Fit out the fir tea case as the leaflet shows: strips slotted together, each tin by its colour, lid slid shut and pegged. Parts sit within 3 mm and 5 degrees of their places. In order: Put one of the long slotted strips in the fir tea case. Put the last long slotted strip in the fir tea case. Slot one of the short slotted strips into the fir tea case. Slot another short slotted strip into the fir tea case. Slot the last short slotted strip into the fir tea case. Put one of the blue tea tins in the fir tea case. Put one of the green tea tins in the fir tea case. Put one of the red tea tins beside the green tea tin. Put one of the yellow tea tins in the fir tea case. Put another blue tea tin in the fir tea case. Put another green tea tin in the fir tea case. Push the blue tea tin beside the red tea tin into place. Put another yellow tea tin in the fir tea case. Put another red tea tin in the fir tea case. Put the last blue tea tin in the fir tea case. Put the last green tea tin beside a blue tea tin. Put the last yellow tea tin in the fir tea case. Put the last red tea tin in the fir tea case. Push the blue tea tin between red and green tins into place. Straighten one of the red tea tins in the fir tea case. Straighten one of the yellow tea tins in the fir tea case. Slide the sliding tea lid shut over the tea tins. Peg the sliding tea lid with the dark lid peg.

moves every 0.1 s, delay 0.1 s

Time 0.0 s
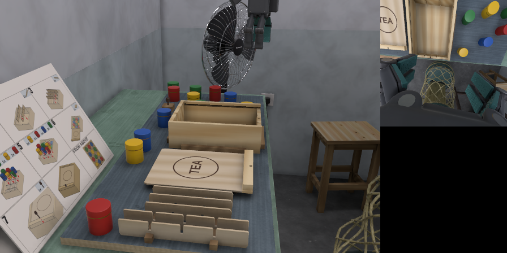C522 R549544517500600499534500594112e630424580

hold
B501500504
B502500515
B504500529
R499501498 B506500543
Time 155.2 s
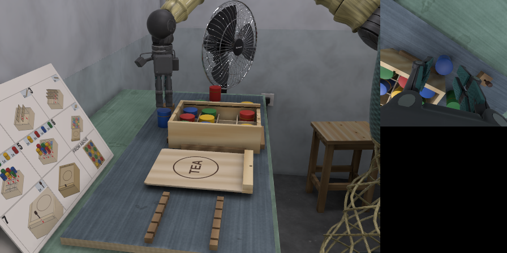C522 R479590527500600500488500599057e553474602

R500512500e496507500
R501508500e497504499
R500504499e499501499
R500501499e499501500
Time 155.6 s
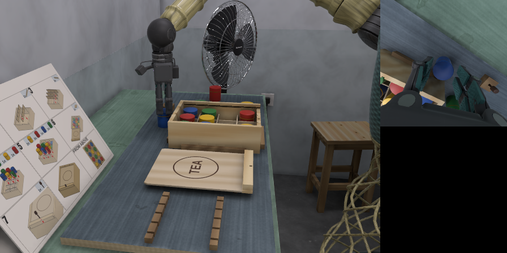C522 R479595528501600500488500599057e552476601

hold
hold
R501500500500500500460
R501499499500500500460
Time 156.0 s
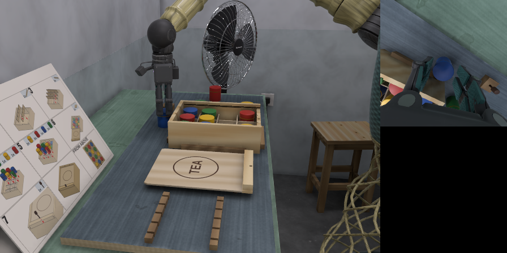C522 R479596528500600500488500599057e551476601

R500499499500500500460
R500500500501500500460
R500500500500500500490
R500499499500500500490
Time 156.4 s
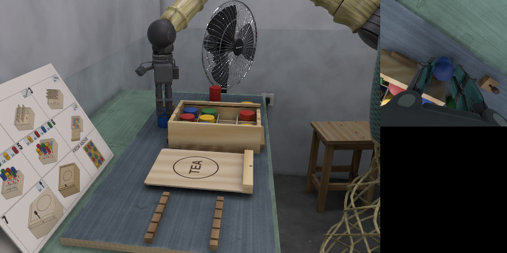C522 R479596528500600500488500599044e551476601

R500499500500500500490
hold
hold
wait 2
R501494499
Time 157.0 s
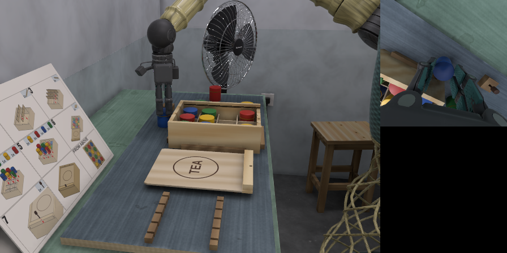C522 R479596528501600500488500599044e551476601

R501487499
R501475500e508491504
R501466500e511489506
R502460499e513485505
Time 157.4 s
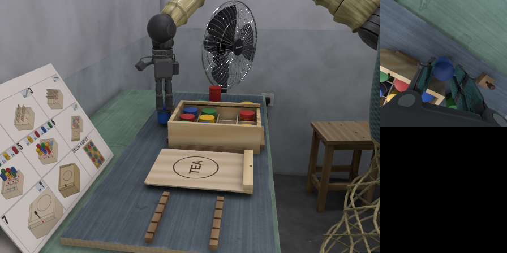C522 R479590528500600500488500599044e553474602

R506459497500501500500e514483504
R519464491500502500500e516481503
R532472486501504500500e518479503
R542483482501505500500e516480501
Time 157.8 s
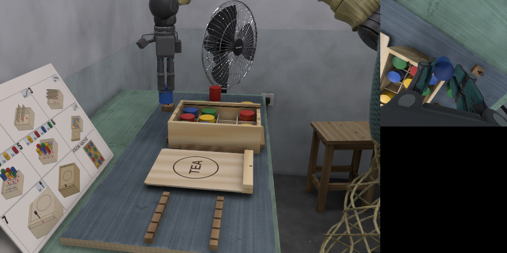C522 R482573526500600499490501599044e560466605

R546493480500505499500e514482500
R548499479500506499500e513484498
R548500479500506499500e512484496
R548500479500505499500e511484494
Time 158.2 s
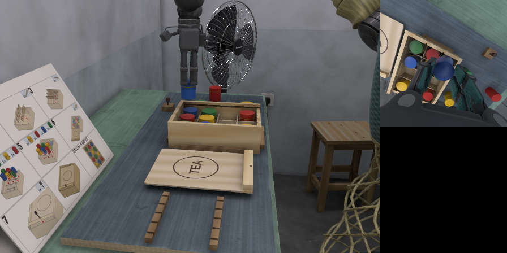C522 R502569518499600500498500600044e567458605

R548500479500505499500e510484493
R548501479500506499500e509484491
R548502479499506499500e509483488
R546503480499505499500e508484486
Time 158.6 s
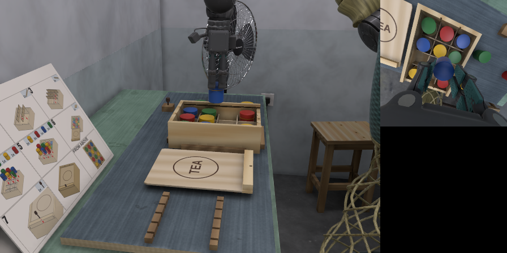C522 R522569510500600501506499600044e571450601

R541504482500505499500e506486486
R530506487500504499500e502491488
R520507491e499495491
R510507495500501500500e497498495
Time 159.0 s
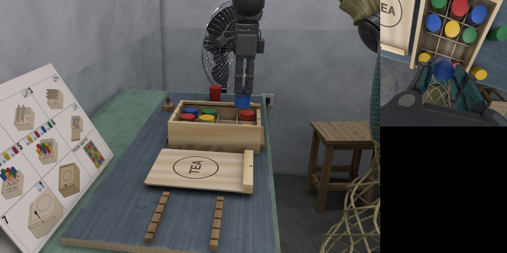C522 R540570502500600501514499599044e574444595

R504505498500501500500e497500497
Re499501500
hold
R500500500
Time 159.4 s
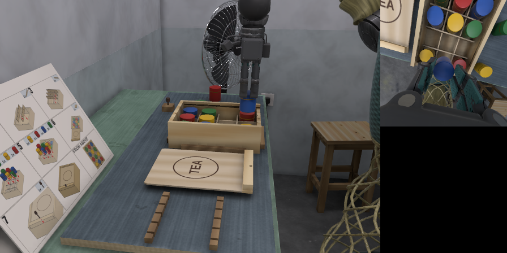C522 R542572501500600501515499599044e573444593

hold
hold
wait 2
R501506500
R501513500
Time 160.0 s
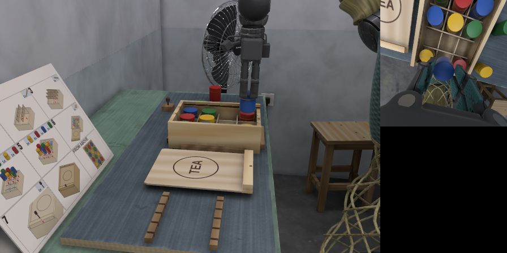C522 R542573501500600500515499599044e573444593

R500521500
R500527500e484508488
R500530499e482510487
R500529500
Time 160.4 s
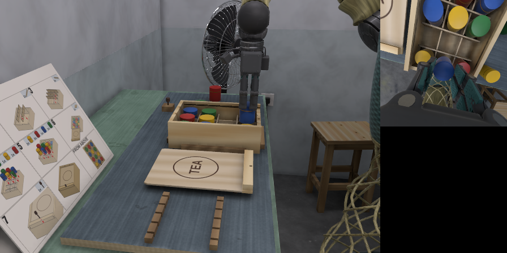C522 R543583501501600501515499599044e569446589

R501523500500500500500
R501515500
R500509500
R500506500
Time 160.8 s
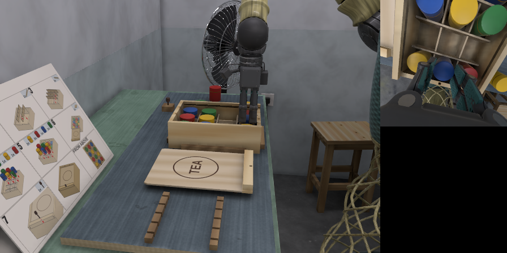C522 R543592501501600501515499599044e563448584

R500503500
hold
hold
R500501499500500500510
R500501499500500500506
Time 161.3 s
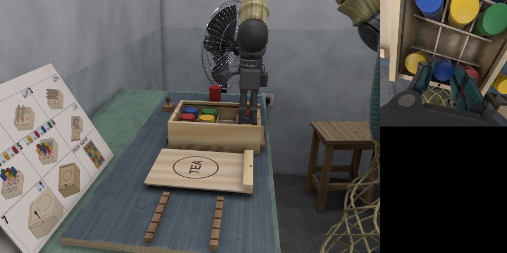C522 R543593502501600501515499599044e562449583

hold
hold
hold
hold
R500493500e503500506
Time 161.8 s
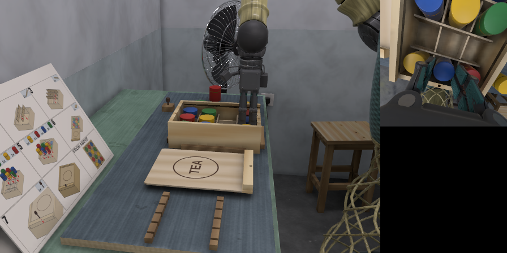C522 R543593501501600500515499599050e562449582

R500486500e507498510
R500478501e512494513
R498473504500500500507e515494517
R489475516e517499528
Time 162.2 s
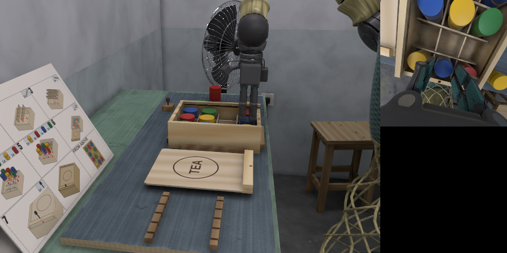C522 R543588502501600500515499599050e565448586

R479483530e516506536
R472491540e514512539
R470496543e512516538
R470499542e512517535
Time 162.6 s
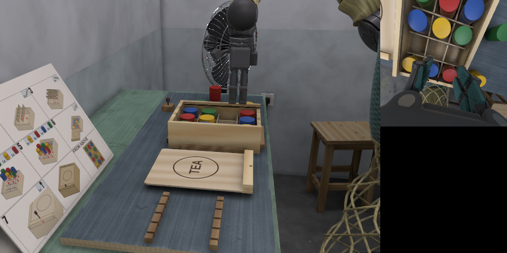C522 R534580513501600500515500599057e572450601

R469499543e511516531
R469500543e510515528
R469501543e509516526
R471505541e507516522
